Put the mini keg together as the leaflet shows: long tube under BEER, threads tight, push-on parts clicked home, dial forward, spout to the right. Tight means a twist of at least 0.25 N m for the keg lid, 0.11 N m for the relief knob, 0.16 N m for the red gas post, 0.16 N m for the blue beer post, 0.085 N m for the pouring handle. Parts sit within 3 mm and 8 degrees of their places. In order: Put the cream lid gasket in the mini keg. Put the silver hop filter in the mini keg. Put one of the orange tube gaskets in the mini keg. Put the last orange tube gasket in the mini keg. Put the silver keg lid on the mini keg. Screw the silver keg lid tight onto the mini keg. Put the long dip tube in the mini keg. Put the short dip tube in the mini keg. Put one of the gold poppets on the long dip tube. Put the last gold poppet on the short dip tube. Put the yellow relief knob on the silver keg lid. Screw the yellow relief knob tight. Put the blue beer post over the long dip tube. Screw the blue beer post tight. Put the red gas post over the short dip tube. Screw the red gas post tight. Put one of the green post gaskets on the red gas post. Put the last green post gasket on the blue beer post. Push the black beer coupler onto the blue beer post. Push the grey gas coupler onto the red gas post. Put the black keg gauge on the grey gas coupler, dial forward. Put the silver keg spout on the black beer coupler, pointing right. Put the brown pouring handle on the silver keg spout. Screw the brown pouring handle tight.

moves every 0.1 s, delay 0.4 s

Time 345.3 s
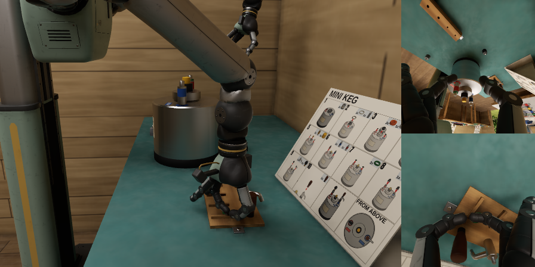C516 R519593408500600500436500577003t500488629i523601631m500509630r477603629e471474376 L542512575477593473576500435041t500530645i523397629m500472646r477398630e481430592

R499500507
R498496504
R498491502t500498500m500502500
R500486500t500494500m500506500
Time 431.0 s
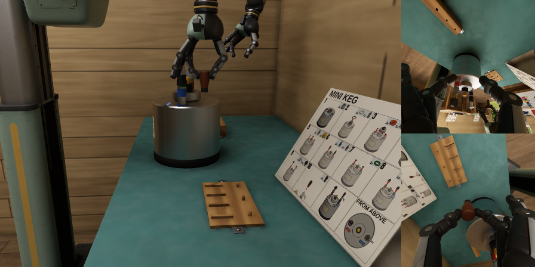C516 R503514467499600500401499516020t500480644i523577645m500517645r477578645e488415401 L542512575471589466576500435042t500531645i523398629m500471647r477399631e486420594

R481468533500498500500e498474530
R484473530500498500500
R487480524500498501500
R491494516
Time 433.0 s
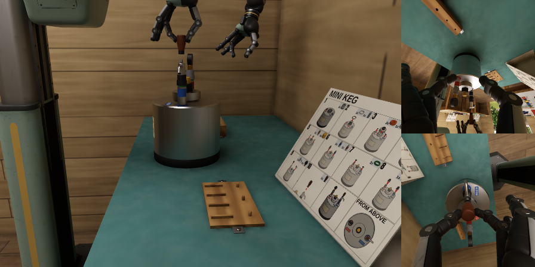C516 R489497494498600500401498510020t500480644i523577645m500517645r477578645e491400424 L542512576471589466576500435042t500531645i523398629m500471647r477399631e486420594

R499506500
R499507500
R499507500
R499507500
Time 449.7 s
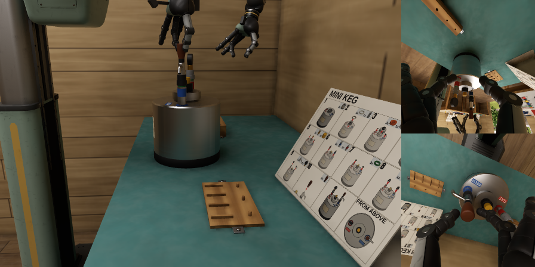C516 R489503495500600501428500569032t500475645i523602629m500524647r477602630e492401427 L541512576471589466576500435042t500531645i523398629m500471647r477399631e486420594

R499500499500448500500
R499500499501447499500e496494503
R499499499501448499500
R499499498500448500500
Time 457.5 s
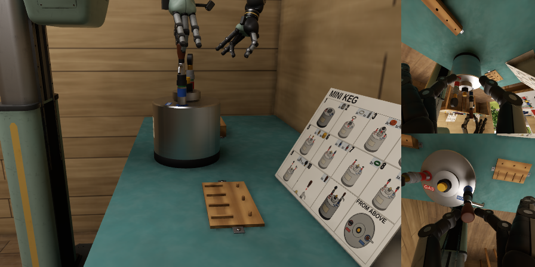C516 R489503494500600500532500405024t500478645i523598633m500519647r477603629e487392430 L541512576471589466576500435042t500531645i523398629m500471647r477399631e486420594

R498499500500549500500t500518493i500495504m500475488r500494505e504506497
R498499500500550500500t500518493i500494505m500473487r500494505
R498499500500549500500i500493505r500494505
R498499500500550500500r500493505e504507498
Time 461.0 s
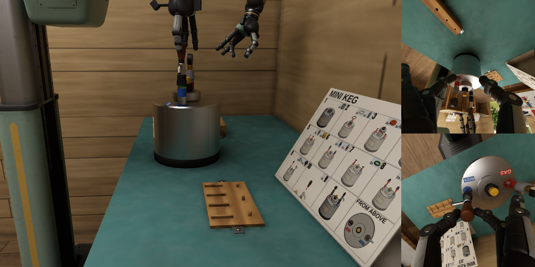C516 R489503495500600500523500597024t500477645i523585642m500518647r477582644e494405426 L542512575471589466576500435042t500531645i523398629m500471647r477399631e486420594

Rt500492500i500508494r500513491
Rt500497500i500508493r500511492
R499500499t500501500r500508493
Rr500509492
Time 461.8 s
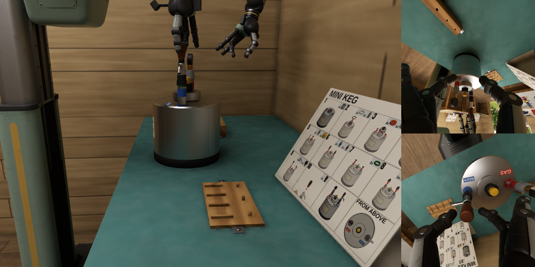C516 R489503495500600500523500597040t500470645i523594637m500528647r477598634e494405426 L542512576471589466576500435042t500531645i523398629m500471647r477399631e486420594

R499492499i500504497r500501499
R499483499i500504497r500501499
R498473498i500504496
R499468494i500504496e485479491
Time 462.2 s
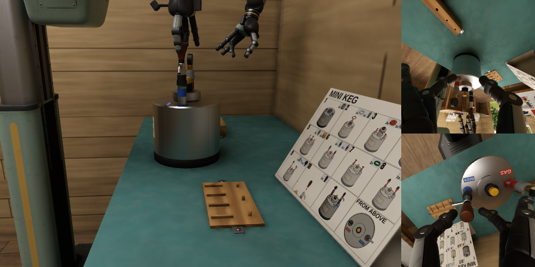C516 R489503495500600500523500597040t500470645i523597634m500528647r477602629e494405426 L542512576471589466576500435042t500531645i523398629m500471647r477399631e486420594

R500476478e478476478
R501488461e477486463
R502495449
R504498446
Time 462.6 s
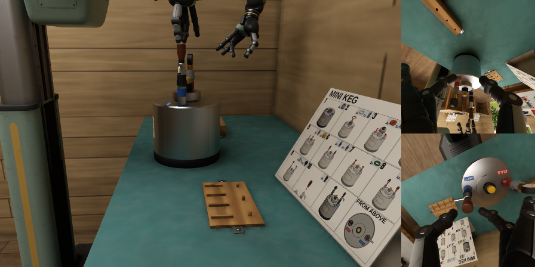C516 R489493494500600500523500597040t500470645i523600631m500528647r477602629e490399423 L542512576471589466576500435042t500531645i523398629m500471647r477399631e486420594

R504499447e474504455
R502499453e470499463
R501498465e478501474
R500498479
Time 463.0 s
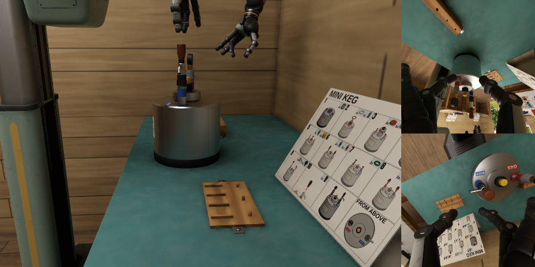C516 R491490471500600501523499597040t500470645i523602629m500528647r477602629e479397403 L541512575471589466576500435042t500531645i523398629m500471647r477399631e486420594

R500499491
hold
hold
hold
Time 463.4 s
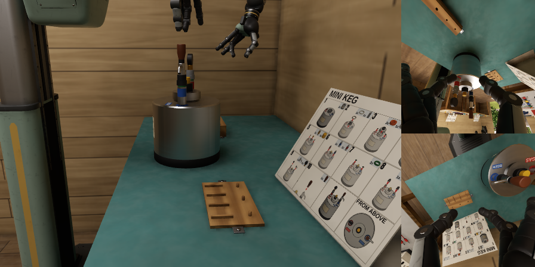C516 R492489457500600501523499597040t500470645i523602629m500528647r477602629e469398390 L541511575471589466576500435042t500531645i523398629m500471647r477399631e486420594

R498499500
hold
R498499500
hold
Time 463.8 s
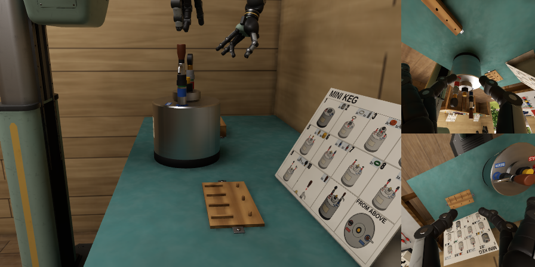C516 R492489457500600500523500597040t500470645i523602629m500528647r477602629e469398389 L542512575471589466576500435042t500531645i523398629m500471647r477399631e487420594

R498499501
hold
hold
hold
hold
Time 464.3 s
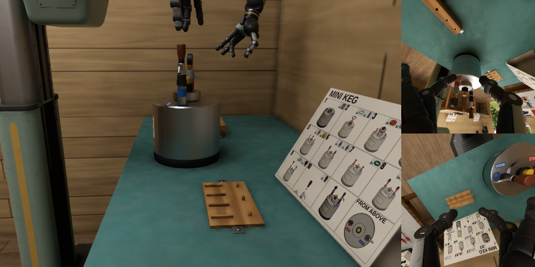C516 R492489457500600500523500597040t500470645i523602629m500528647r477602629e469398389 L542512575471589466576500435042t500531645i523398629m500471647r477399631e487420594

hold
hold
hold
hold
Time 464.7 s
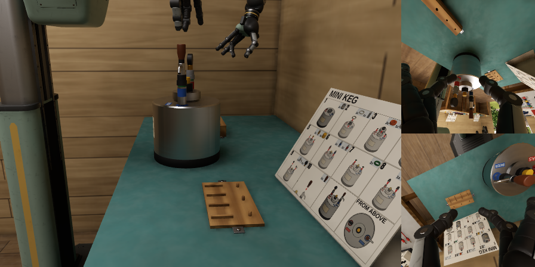C516 R492489458500600500523500597040t500470645i523602629m500528647r477602629e469398389 L541512575471589466576500435042t500531645i523398629m500471647r477399631e487420594

hold
hold
hold
hold
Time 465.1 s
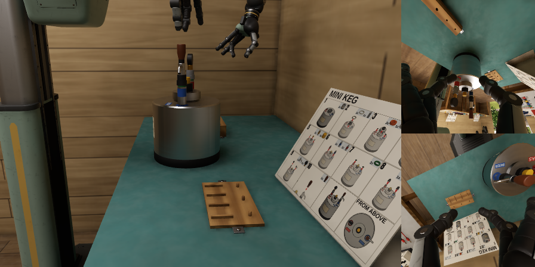C516 R492489458500600500523500597040t500470645i523602629m500528647r477602629e469398389 L542512575471589466576500435042t500531645i523398629m500471647r477399631e487420594

done
